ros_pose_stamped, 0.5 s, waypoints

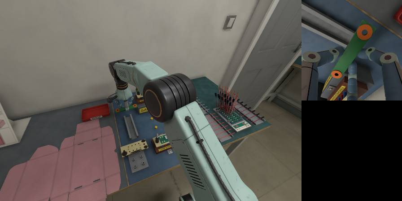R 597 143 97, 1 0 -100, 100 1 1, 26, tips 0 -25 146, 16 11 144, -16 11 144. Base. Camera 61 181 611, 70 -26 -66, -34 -94 0
pose: {position: {x: 0.5969, y: 0.1431, z: 0.0973}, orientation: {x: 0.704, y: 0.710, z: 0.004, w: 0.002}}
gripper: {position: 0.0263}
thumb: {thumb_x: 0.0000, thumb_y: -0.0245, thumb_z: 0.1462}
index: {index_x: 0.0159, index_y: 0.0113, index_z: 0.1445}
middle: {middle_x: -0.0158, middle_y: 0.0113, middle_z: 0.1441}
base: {forward: 0.0000, left: 0.0000, turn_left: 0.000}

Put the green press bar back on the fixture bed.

pose: {position: {x: 0.5355, y: 0.1352, z: 0.1583}, orientation: {x: 0.704, y: 0.710, z: 0.003, w: 0.001}}
gripper: {position: 0.0113}
thumb: {thumb_x: 0.0000, thumb_y: -0.0166, thumb_z: 0.1436}
index: {index_x: 0.0121, index_y: 0.0071, index_z: 0.1421}
middle: {middle_x: -0.0119, middle_y: 0.0071, middle_z: 0.1418}
base: {forward: -0.0001, left: 0.0001, turn_left: 0.000}
